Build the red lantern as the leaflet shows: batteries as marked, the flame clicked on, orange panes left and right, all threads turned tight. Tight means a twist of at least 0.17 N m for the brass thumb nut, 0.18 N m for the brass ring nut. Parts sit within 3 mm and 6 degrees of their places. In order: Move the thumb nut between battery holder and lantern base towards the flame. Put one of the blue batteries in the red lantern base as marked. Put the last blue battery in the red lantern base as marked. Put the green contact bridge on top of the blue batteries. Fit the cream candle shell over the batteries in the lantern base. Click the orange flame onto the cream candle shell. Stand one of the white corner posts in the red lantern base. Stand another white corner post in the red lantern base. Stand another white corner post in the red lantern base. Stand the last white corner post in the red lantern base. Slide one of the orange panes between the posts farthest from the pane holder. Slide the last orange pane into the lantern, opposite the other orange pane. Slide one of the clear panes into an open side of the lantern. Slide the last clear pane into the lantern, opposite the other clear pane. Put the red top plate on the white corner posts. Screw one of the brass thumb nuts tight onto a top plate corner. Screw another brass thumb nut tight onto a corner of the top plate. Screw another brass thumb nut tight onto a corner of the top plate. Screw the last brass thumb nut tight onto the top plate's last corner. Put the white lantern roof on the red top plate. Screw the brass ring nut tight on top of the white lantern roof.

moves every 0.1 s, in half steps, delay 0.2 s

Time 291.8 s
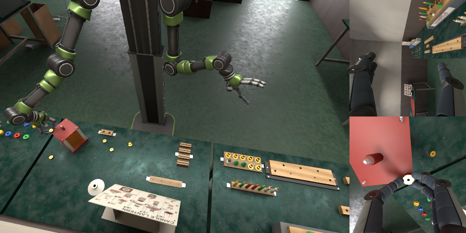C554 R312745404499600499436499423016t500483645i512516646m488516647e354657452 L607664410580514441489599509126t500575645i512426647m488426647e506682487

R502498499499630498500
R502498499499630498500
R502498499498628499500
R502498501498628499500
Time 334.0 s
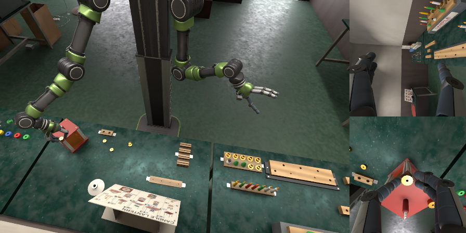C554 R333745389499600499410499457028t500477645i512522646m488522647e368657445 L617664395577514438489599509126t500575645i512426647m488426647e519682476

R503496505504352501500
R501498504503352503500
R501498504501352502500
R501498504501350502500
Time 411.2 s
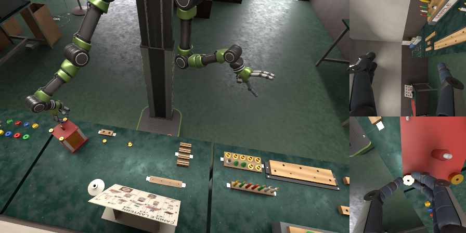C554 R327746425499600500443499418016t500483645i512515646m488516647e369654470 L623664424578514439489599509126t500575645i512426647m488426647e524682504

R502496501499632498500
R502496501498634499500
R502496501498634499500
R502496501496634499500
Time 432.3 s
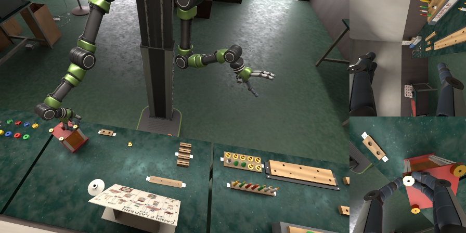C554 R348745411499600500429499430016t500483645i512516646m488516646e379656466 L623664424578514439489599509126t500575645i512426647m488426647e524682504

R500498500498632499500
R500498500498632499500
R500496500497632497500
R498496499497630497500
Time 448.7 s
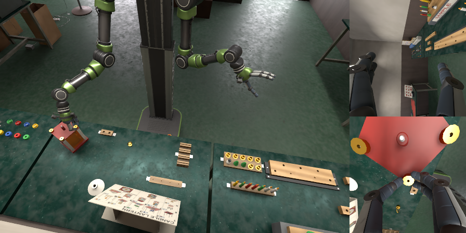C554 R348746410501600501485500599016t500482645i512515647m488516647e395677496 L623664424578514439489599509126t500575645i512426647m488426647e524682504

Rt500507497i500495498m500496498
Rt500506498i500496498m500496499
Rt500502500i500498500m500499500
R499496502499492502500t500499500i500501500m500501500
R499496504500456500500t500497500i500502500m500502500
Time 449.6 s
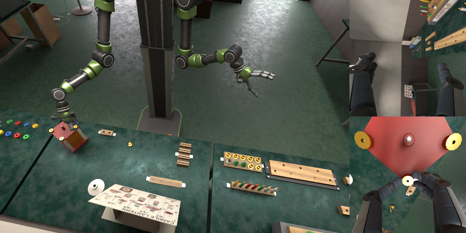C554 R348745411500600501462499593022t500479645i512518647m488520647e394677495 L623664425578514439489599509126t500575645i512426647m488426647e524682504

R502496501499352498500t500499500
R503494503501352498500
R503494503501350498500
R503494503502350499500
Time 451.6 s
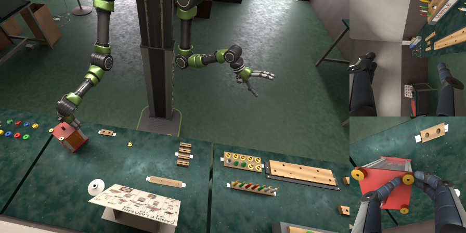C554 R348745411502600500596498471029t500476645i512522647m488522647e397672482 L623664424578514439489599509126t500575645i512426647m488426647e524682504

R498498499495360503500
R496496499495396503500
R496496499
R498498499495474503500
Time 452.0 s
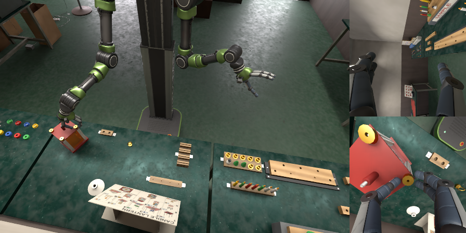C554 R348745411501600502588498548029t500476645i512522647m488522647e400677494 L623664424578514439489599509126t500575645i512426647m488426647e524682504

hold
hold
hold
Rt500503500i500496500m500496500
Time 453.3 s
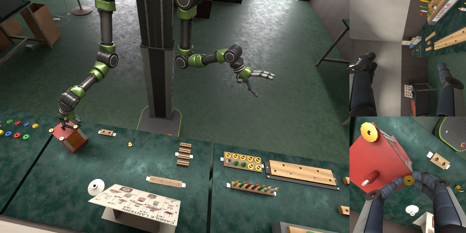C554 R347745411501600500593499536018t500483646i512517647m488519647e400677494 L623664424578514439489599509126t500575645i512426647m488426647e524682504

R498496501501628502500
R498496501501628502500t500508497m500492498
R498496501502628501500
R499496504502630501500
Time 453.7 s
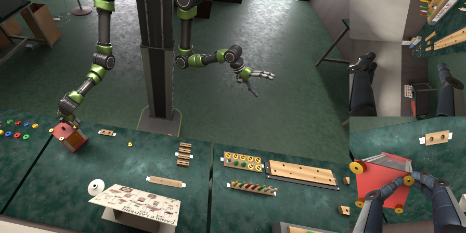C554 R348745411501600499597499477016t500483645i512515647m488517647e397673484 L623664424578514439489599509126t500575645i512426647m488426647e524682504

R499496504502630501500
R499496504502630499500
R499496502502628499500
R499496502501628498500
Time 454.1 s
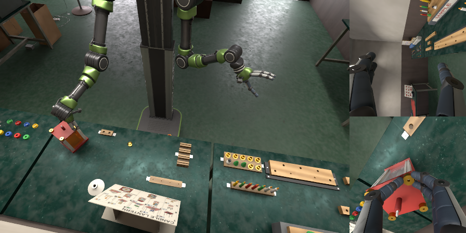C554 R348745411500600499553499415016t500483645i512515647m488516647e391666472 L623664424578514439489599509126t500575645i512426647m488426647e524682504

R499496502501628498500
R499496502501628498500
R499496502501630498500
R499496502501630498500
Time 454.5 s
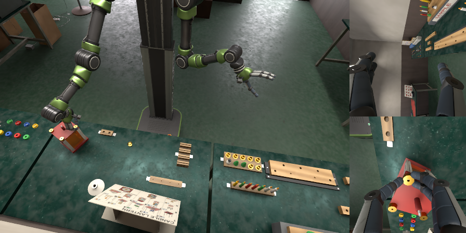C554 R348745411499600499495499400015t500482645i512515647m488516647e384658465 L623664424578514439489599509126t500575645i512426647m488426647e524682504

R499496502499630498500
R499496502499630498500
R499496502499630498500
R499496502499630498500
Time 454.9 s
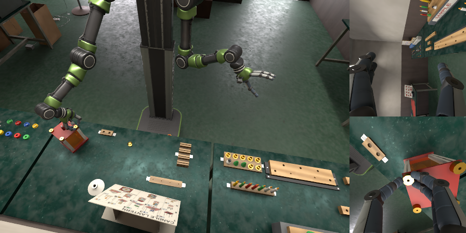C554 R348745411499600500432499427016t500482645i512515647m488516647e379657467 L623664424578514439489599509126t500575645i512426647m488426647e524682504

R500496500497628497500
R500496500497628497500
R500496500497630497500
R500496500497630497500
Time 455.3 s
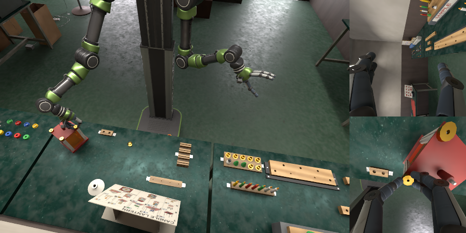C554 R348745410499600501400499496016t500482645i512514647m488515647e380664476 L623664424578514439489599509126t500575645i512426647m488426647e524682504

R500496500496630499500
R498496499496630499500
R498496501496630501500
R498496501496622501500i500496499m500494498
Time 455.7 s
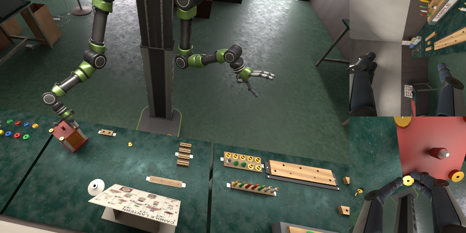C554 R348745410500600501421499561015t500482645i512514646m488516647e387672487 L623664424578514439489599509126t500575645i512426647m488426647e524682504

R500496500496590501500
hold
hold
hold
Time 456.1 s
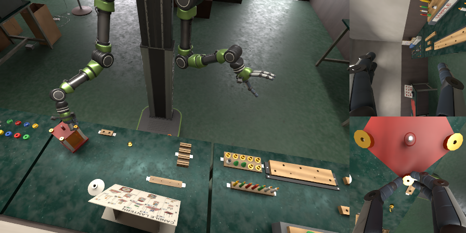C554 R348745410500600501474499597016t500482645i512514647m488516647e394677495 L623664424578514439489599509126t500575645i512426647m488426647e524682504

Rt500507497i500498499m500495498
hold
Rt500505498m500496498
R499498502t500501500i500499500m500498500
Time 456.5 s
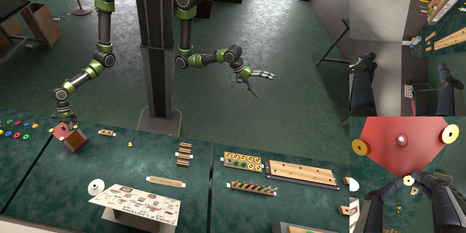C554 R348745410500600500484500599016t500483645i512515647m488517647e396677497 L623664424578514439489599509126t500575645i512426647m488426647e524682504

R499498504500492500500t500499501i500499500m500499500
R499496504500456500500t500497500i500501500m500501500
R501496504500414500500t500496500i500503500m500503500
R499496502500380500500t500496500i500505500m500504500
R501498502500362500500t500495500i500507500m500505500
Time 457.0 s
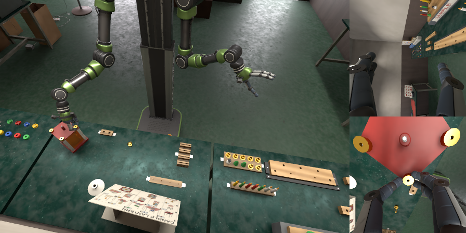C554 R348745410500600500473500596019t500480646i512516647m488518648e395677496 L623664425578514439489599509126t500575645i512426647m488426647e524682504

R502496501498354499500m500503499
R501496502499352498500t500499500i500503499
R501496502501352498500
R503496503501352498500
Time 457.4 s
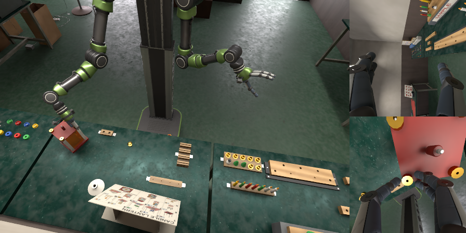C554 R348745410498600500421499561029t500476646i512522647m488522647e387672488 L623664424578514439489599509126t500575645i512426647m488426647e524682504

R503496503502352499500
R503494503502352499500
R503494505504352499500
R503496505504352499500
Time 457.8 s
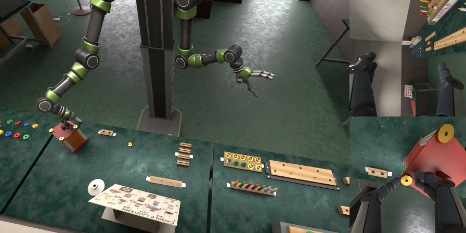C554 R348745410499600499403498476029t500476646i512523646m488523647e380663475 L623664424578514439489599509126t500575645i512426647m488426647e524682504

R503496505504352499500
R501496504502352501500
R501496504502352501500
R501496504502352501500
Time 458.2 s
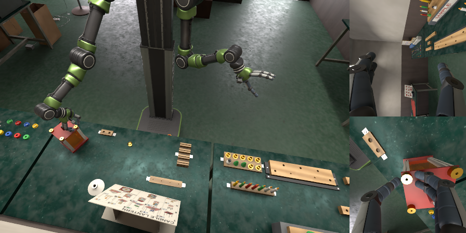C554 R348745410500600499450499413029t500476646i512523646m488523647e379656465 L623664424578514439489599509126t500575645i512426647m488426647e524682504

R501498504503352503500
R499498502501352502500
R499498502501352504500
R499498502501352504500
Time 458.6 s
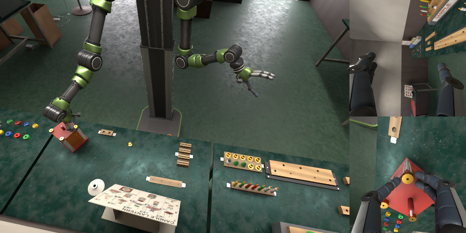C554 R348745411501600499528499404029t500476646i512523646m488523647e387661467 L623664424578514439489599509126t500575645i512426647m488426647e524682504

R499498502501352504500
R499500504499350504500
R499500502499350504500
R499500502497352503500
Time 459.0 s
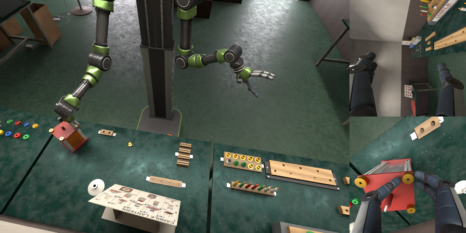C554 R348745410501600500583499445029t500476646i512523646m488523647e395670478 L623664424578514439489599509126t500575645i512426647m488426647e524682504

R498498499497354503500
R498498499497362503500
R496496499495396503500
hold
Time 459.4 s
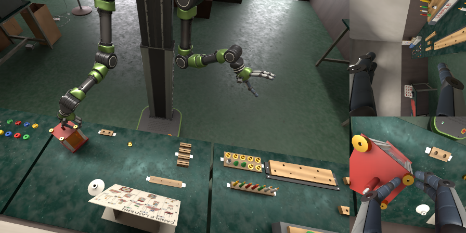C554 R348745411501600502595498531029t500476646i512523646m488523647e400677491 L623664424578514439489599509126t500575645i512426647m488426647e524682504

hold
hold
hold
hold
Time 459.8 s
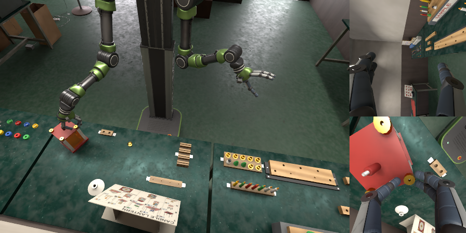C554 R347745410500600500579500562029t500476646i512523646m488523647e401678497 L623664424578514439489599509126t500575645i512426647m488426647e524682504

Rt500504500i500497500m500497500
R501500502t500505500i500496500m500495500
Rt500505500i500496500m500495500
Rt500505500i500496500m500495500
Rt500505500i500496500m500499500
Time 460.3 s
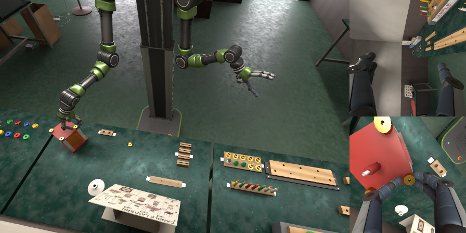C554 R347745410500600500578500563025t500479646i512521646m488521647e401678497 L623664424578514439489599509126t500575645i512426647m488426647e524682504

Rt500505500i500496500
Rt500502499i500499500m500497499
R499500502t500505498i500497499m500494498
Rt500505497i500496498m500493498
Rt500506497i500495498m500493498
R499500502500504500500t500506498
R499498502500536500500
R499498502500574500500
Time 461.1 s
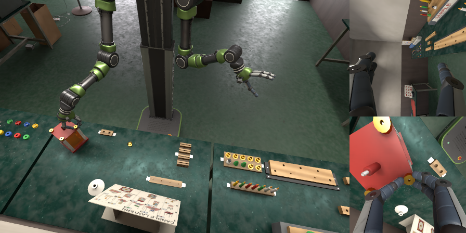C554 R347745410500600500578500563016t500484645i512518646m488518647e401678497 L623664424578514439489599509126t500575645i512426647m488426647e524682504

R499498502500606500500
R498498501500622500500t500507497
R497498503499630502500t500508497i500495499m500493498
R499498504501632502500t500509497
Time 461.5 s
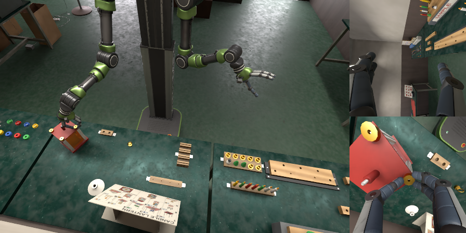C554 R347745410501600500593499537016t500483645i512517646m488517647e401677494 L623664424578514439489599509126t500575645i512426647m488426647e524682504

R499496502501632502500i500494498
R499496502502632501500
R499498502502632501500
R499498502502632501500
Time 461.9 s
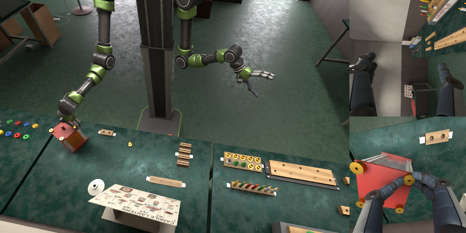C554 R347745411501600499595499468016t500484645i512517646m488517647e397673483 L623664424578514439489599509126t500575645i512426647m488426647e524682504

R499496502502632501500
R499496502502632499500
R499496502501634498500
R499496502501634498500
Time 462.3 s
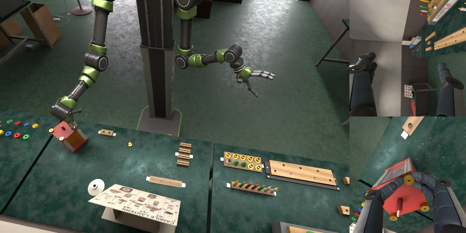C554 R348746411500600499550499413016t500484645i512517646m488516646e391665472 L623664425578514439489599509126t500575645i512426647m488426647e524682504

R499496502501634498500
R500496500501632498500
R500496500499632498500
R500496500499632498500
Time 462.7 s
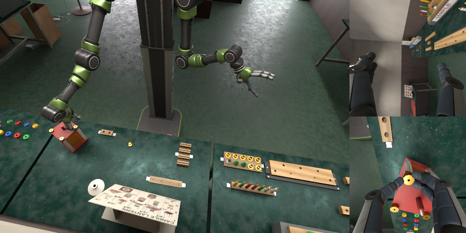C554 R348746411499600499489499401016t500484645i512517646m488516646e383657465 L623664424578514439489599509126t500575645i512426647m488426647e524682504

R500496500499634498500
R498496499499634498500
R498496499497634497500
R498498499497634497500
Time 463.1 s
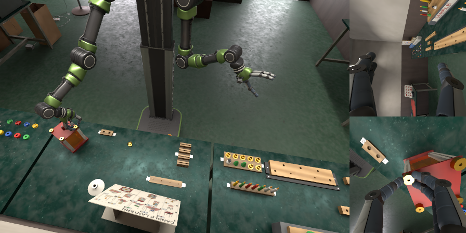C554 R349746411498600500421499439016t500483645i512517646m488516646e379658468 L623664424578514439489599509126t500575645i512426647m488426647e524682504

R498498499497634497500
R498498499497634497500
R498496499496634499500
R498496499496634499500
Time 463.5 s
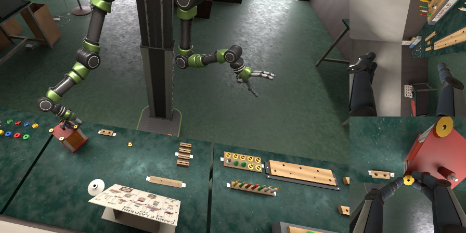C554 R349746411499600501400499497016t500483645i512516646m488516646e381665478 L623664424578514439489599509126t500575645i512426647m488426647e524682504

R496496499496634499500
R496496499496632501500
R496498501496632501500
R496498501496628501500
